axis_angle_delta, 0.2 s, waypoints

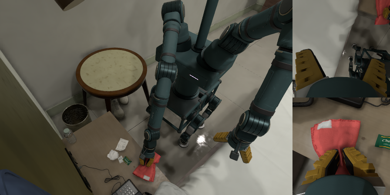R 597 142 426, 44 21 -87, 43 -90 0, 5. L 419 430 782, 0 0 -100, 0 -100 0, 87. Camera 877 382 1455, -47 -43 -77, -69 72 2

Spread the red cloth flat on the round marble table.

right position: 0.1 1.3 -0.3; rotation: -0.31 0.57 0.76 0.2
left position: 0.0 0.0 0.0; gripper: 8.7
